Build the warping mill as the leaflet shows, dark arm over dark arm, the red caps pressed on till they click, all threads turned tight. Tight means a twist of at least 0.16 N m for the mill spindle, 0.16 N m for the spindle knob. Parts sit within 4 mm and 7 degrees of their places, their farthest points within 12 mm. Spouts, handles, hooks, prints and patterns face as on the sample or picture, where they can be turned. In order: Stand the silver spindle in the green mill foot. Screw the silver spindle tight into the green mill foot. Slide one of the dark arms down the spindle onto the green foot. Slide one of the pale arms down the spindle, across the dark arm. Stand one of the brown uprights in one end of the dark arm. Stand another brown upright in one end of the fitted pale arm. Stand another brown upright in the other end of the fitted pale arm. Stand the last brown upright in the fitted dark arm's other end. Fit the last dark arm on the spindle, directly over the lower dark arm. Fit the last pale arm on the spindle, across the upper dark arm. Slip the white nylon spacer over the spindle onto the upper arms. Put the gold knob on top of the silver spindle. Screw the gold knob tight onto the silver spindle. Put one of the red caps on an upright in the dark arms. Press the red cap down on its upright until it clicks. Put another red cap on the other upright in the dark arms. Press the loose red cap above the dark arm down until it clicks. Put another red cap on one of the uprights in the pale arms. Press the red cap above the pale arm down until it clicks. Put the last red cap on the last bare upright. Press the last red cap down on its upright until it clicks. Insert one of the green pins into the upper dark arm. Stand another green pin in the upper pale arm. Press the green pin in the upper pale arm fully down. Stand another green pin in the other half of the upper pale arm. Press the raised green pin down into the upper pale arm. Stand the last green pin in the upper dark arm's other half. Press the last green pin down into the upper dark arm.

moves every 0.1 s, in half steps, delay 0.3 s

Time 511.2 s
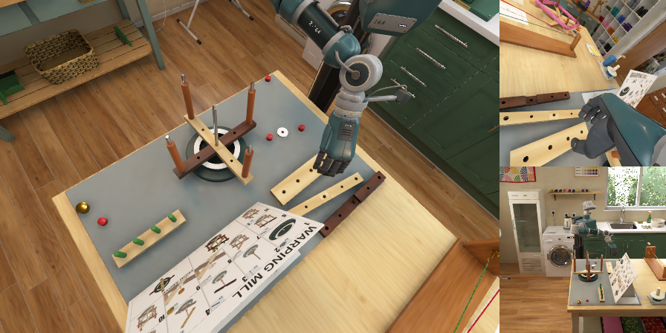C565 R569636320500600505496505400040t515519625i522574626m504574625r487575622l472577610e518573407

R566562447496440496500
R550574460496456496500
R533580477496470498500
R516568491498484500500
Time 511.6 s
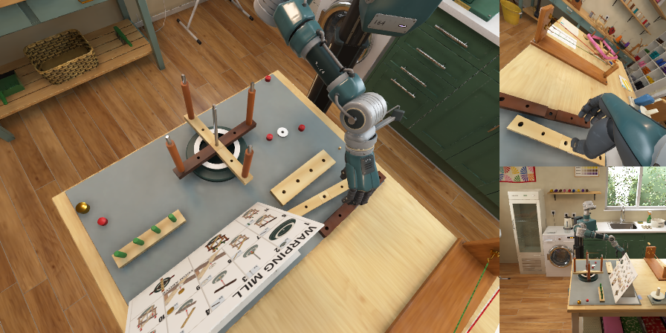C565 R585647307499600502545503411040t515519625i522574626m504574625r487575622l472577610e528581394

R506546498e514528491
R502522502
hold
hold
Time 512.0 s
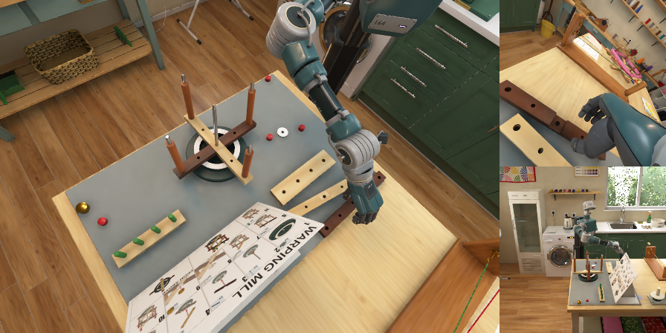C565 R593663300500600501566501425040t515519625i522574626m504574625r487575622l472577610e535596387

R502498502
R502500502
R502510502
R500522502500502500500
R500524502
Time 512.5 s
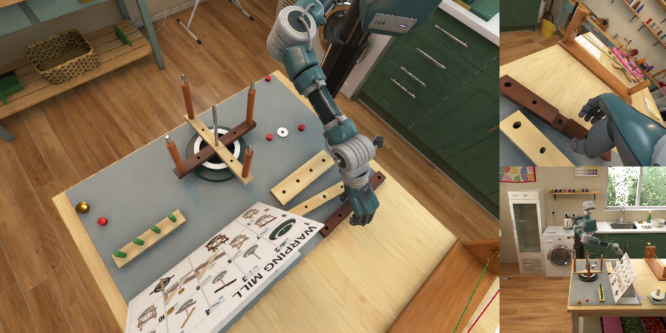C565 R593666300500600501566500425040t515519625i522574626m504574625r487575622l472577610e536596386

R502522502
R502518502
R502514502
hold
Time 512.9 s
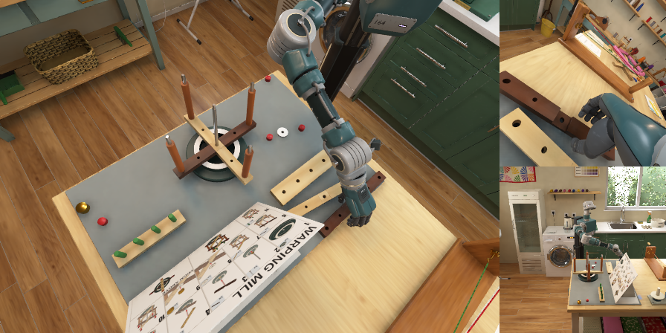C565 R592670300500600501565500424040t515519625i522574626m504574625r487575622l472577610e536599386

hold
hold
Rt500506500i499494500m500495500r500495500l500496500
hold
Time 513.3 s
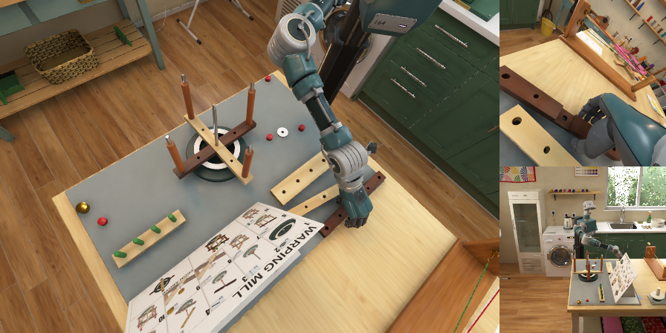C565 R592673300501600501565500424040t515519625i522574626m504574625r487575622l472577610e537601386

Rt500506500i500494500m500495500r500495500l500496500
Rt500506500i500499500m500495500r500495500l500496500
Rt500501500m500495500r500495500l500496500
Rt500505498i500496499m500499499r500494500l500493500
Rt501515496i500491498m500498499r500498499l500494500
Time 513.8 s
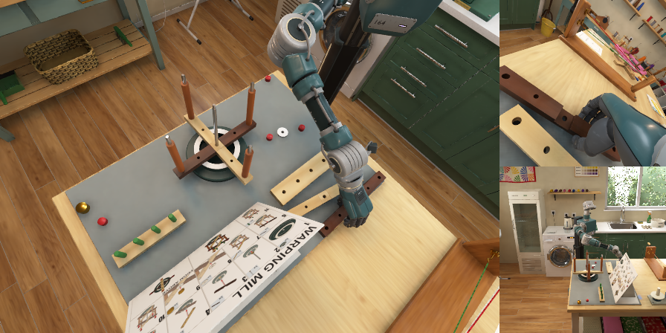C565 R593673300501600501565500424031t515524625i521569626m504570625r487570622l472574610e537601386

Rt502524493i500488497m500496498r500497499
Rt502525492i499488497m500495498
hold
Ri499487496m501494498
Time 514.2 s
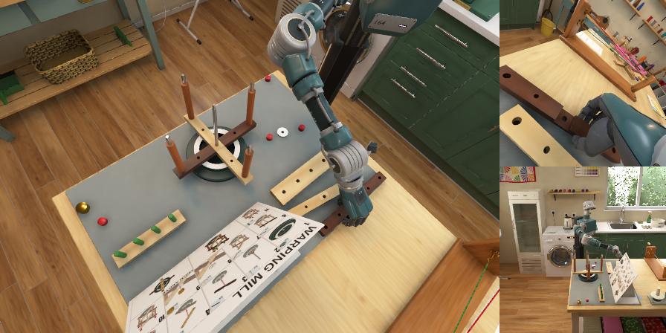C565 R592673300500600501565500424028t515524625i521567625m504568625r487567622l472567610e537601386

Ri500486496r501496499
Rt501522493
R502496502
R502488502e502490500
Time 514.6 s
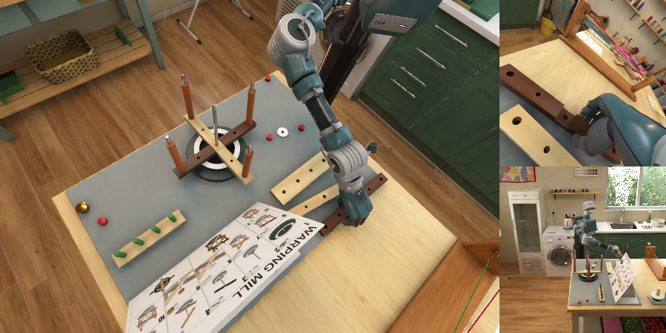C565 R592673300501600501565500424027t516527624i521568625m504568625r487568622l472565610e537601386

R502476502e502478500
R504462504e502466500
R504452504e502460500
R502444502e502454500
R502446502e502454500
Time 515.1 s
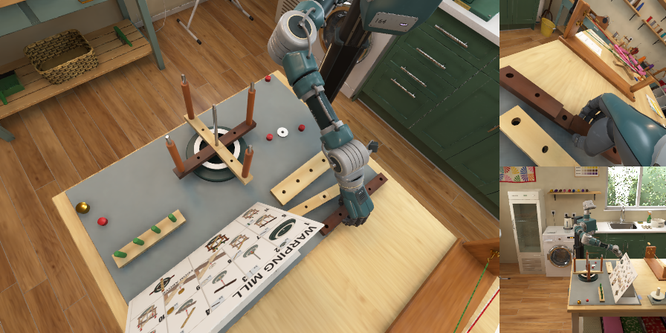C565 R592671300500600501565500424027t516526624i521568626m504568625r488567622l472565610e537598386

R502448502e502456500
R502450504e502458500
R502452504e502458500
R504454502e504460498
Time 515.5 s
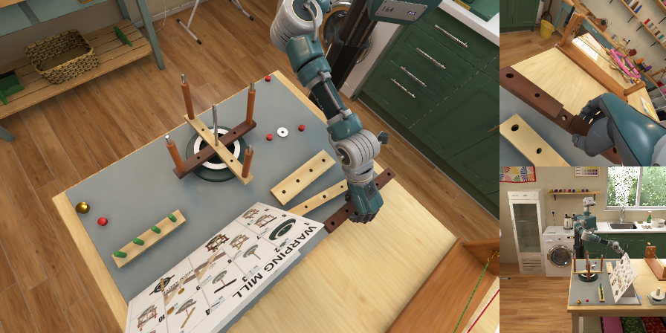C565 R592660300500600501565500424027t516526624i521568626m504568625r488567622l472565610e536587386

R504456502e504462498
R502456502e502462500
R502454504e502460500
R502454504e502460500
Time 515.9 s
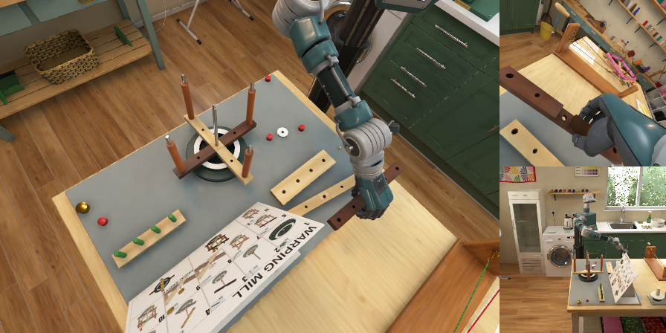C565 R592650300500600501565500424027t516526624i521568626m504568625r488567622l472565610e536577386

R502454504e502458500
R502454502e502460500
R504456502e504464498
R504460502e504464500
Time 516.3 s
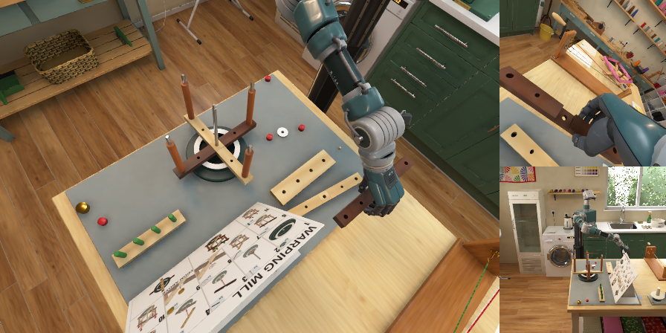C565 R592640300500600501565500424027t516526624i521568626m504568625r488567622l472565610e536568386

R502466504e504466498
R502476504t499522493e504476498
hold
hold
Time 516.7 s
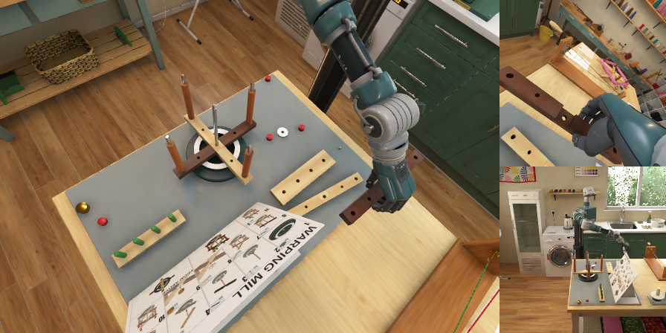C565 R592631300500600501565500424027t516526624i521568626m504568625r488567622l472565610e536559386

hold
hold
hold
R500478504
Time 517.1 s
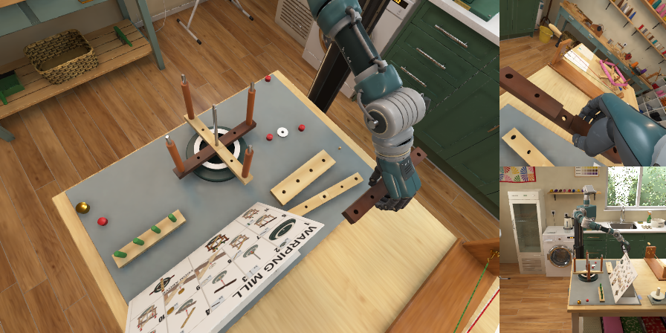C565 R592628300500600501565500424027t515526624i521568626m504568625r488567622l472565610e537555386

R492462506
R470456513
R449462522
R425468531500498498500e449490538
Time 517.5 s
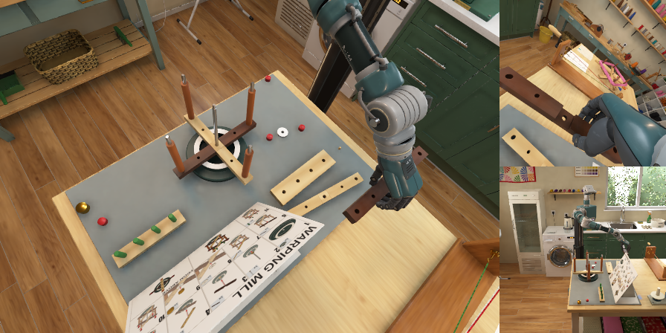C565 R592626300500600501565500424027t515526624i521568626m504568625r488567622l472565610e536554386

R409470536e444492548
R401472538e444496552
R401472538e450500552
R403474538502498500500e456500550
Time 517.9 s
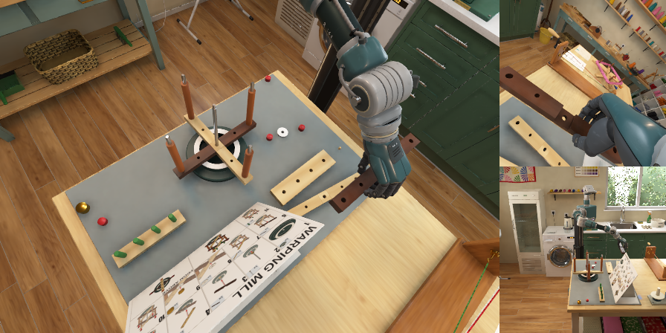C565 R579618305501600500565499424027t515526624i521568626m504568625r488567622l472565610e527551392

R403470536
R403472536
R401472538
R401472538502500500500
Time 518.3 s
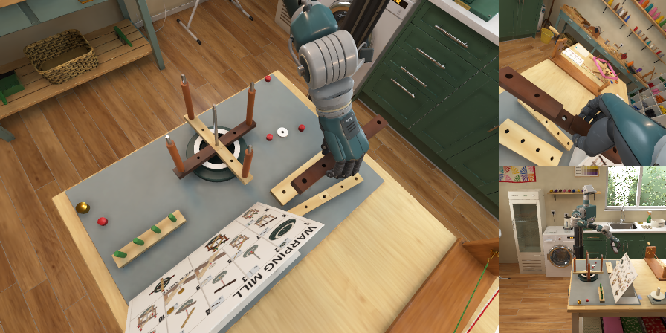C565 R556613313501600501566499425027t515526624i521568626m504568625r488567622l472565610e516550405

R403472538
R403472536502498498500e483494533
R401472536e487494527
R401472536e493496522
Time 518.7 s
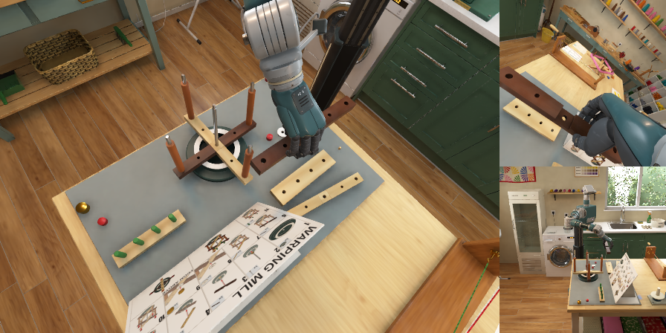C565 R534607320502600501566500425027t515526624i521568626m504568625r488567622l472565610e508550416

R403474538e493498516
R403470538e496496508
R403472538e500494498
R411482533502498500500
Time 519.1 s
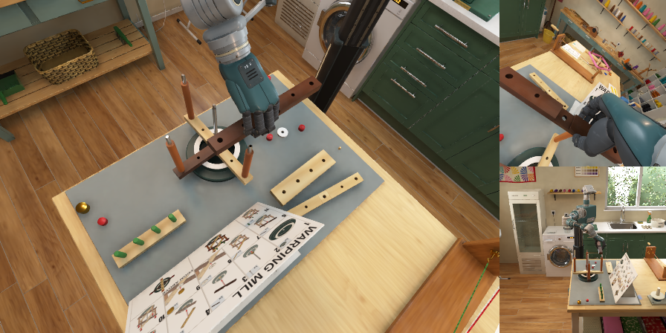C565 R512602328502600501567499426027t515526624i521568626m504568625r488567622l472565610e505549423

R425496529
R447524522
R467544515
R486548509
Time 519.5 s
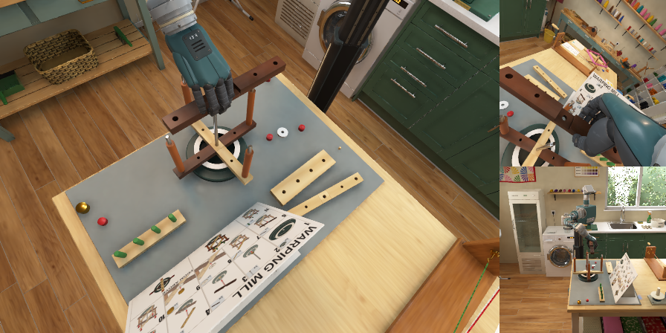C565 R491597335503600502567499426027t515526624i521568626m504568625r488567622l472565610e504548425

R498540506
R504522504
hold
hold
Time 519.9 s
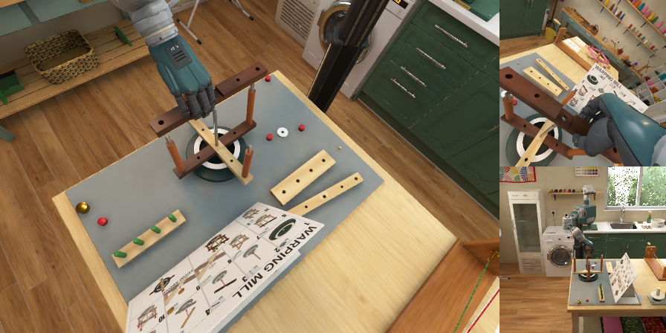C565 R484606337503600502567500426027t515526624i521568626m504568625r488567622l472565610e505551422

hold
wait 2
R506496506
hold
hold
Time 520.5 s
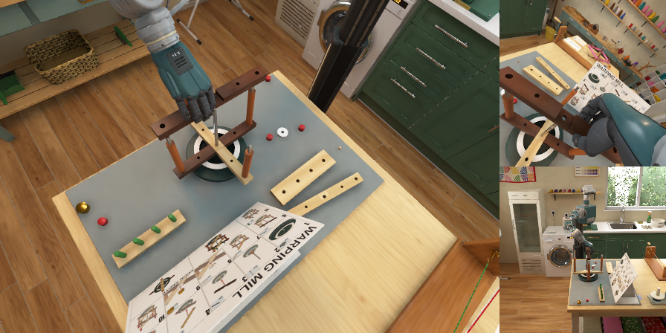C565 R484608337503600502567500426027t515526624i521568626m504568625r488567622l472565610e505553422

hold
R504500502500496500500
R504502502502494500500
R506506502502494500500
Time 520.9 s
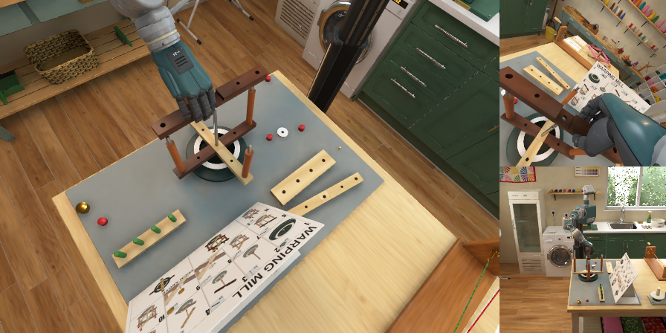C565 R484608337503600502567500426027t515526624i521568626m504568625r488567622l472565610e505553423

R506508502
R504510504
R502510504
R504506504
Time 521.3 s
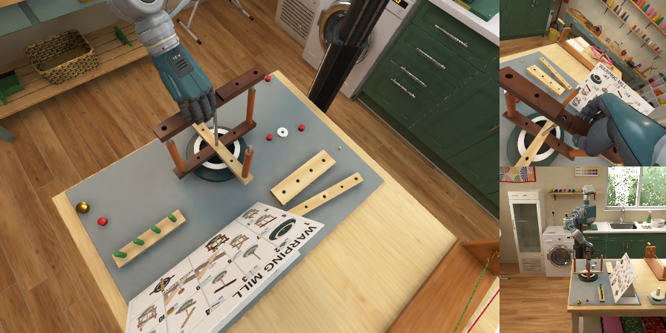C565 R484610337503600503570501429027t515526624i521568626m504568625r488567622l472565610e506553420

hold
hold
Rt500521494r500495498
hold
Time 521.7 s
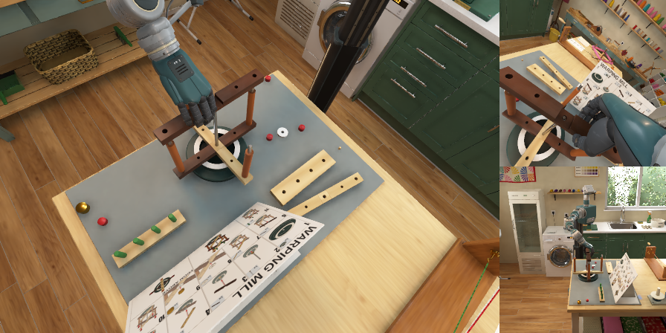C565 R484612337503600503570501429027t515526624i521568626m504568625r488567622l472565610e507554419

R504494506496498502500
R504492506494498502500
R504496506496498502500t500522493m500495499r501497499
R506500504
R506502502
